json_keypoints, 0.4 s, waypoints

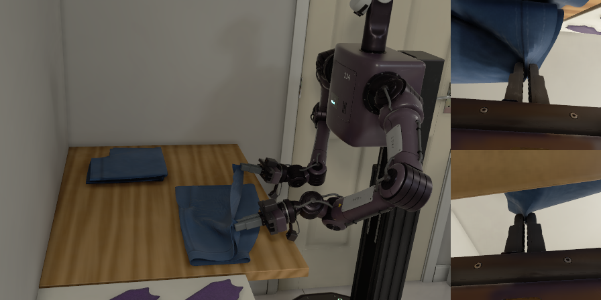R 383 -154 90, 96 10 25, -10 100 -1, 3. L 489 238 92, 97 0 -25, 0 100 0, 6. Base. Camera 812 1459 813, -20 -91 -37, -98 20 6
{"right": {"points": [267.3, -166.0, 60.5, 384.2, -166.0, 90.0, 381.9, -142.8, 89.8]}, "left": {"points": [373.1, 237.6, 121.7, 489.4, 250.9, 92.1, 489.4, 224.8, 92.1]}, "base": [0.0, 0.0, 0.000]}

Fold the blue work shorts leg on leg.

{"right": {"points": [312.3, -163.4, 99.1, 427.6, -164.9, 134.2, 425.7, -142.3, 134.0]}, "left": {"points": [397.8, 239.0, 131.2, 516.1, 252.1, 111.2, 516.1, 225.6, 111.3]}, "base": [-0.6, 0.0, -0.002]}
